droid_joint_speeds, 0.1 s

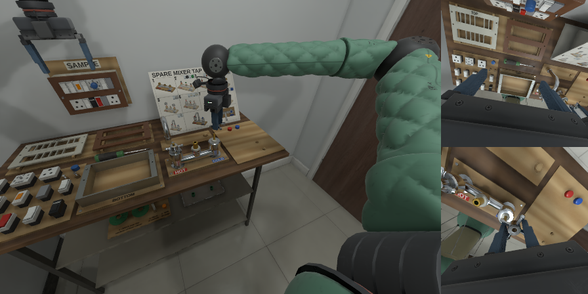R joints 116 55 -104 123 105 -88 20, 627 -229 988, 0 -1 -100, 72 -69 1, 32. L joints 122 36 -104 86 -65 98 -132, 828 186 1176, 0 0 -100, 0 -100 0, 110. Torso joints 523. Base. Head -23 38. Camera 142 -34 1294, 72 -31 -62, -39 -92 0

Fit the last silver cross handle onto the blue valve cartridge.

[-0.01, -0.05, 0.01, 0.06, 0.00, 0.04, 0.11, 0.81, 0.00, 0.00, 0.00, 0.00, 0.00, 0.00, 0.00, 0.00, 0.000, 0.000, 0.000, 0.00, 0.00, 0.00]
